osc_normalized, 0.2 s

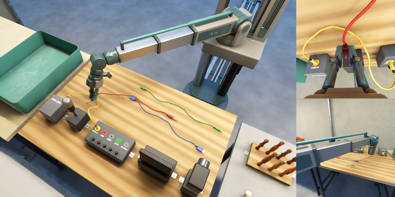R 817 -518 68, 41 -9 -91, 21 98 0, 13. Base. Camera 1201 61 954, -49 -28 -83, -49 87 -1

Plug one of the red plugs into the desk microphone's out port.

[0.037, 0.001, -0.048, -0.001, 0.005, 0.177, 1.00, 0.000, 0.000, 0.000]
